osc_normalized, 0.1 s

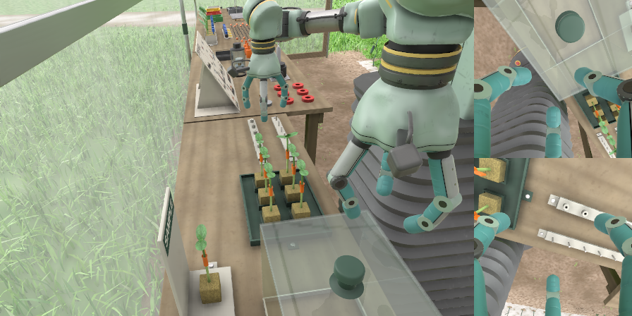R 404 -206 189, 0 0 -100, -18 -98 0, 101, tips 0 -60 151, 50 29 151, -50 29 150. L 346 334 289, 0 0 -100, 100 1 0, 54, tips 0 35 147, 30 -18 147, -31 -17 147. Base. Camera 520 596 539, -3 -84 -54, -99 8 -7

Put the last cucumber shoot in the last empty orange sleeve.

[0.000, 0.000, 0.000, 0.000, 0.000, 0.000, -1.00, 0.000, -0.008, 0.000, 0.000, 0.000, 0.000, 0.000, 0.000, 0.000, 0.000, 0.000, 0.000, 0.000, 0.000, 0.000, 0.24, 0.000, 0.000, 0.000, 0.000, 0.000, 0.000, 0.000, 0.000, 0.000, 0.000, 0.000, 0.000]
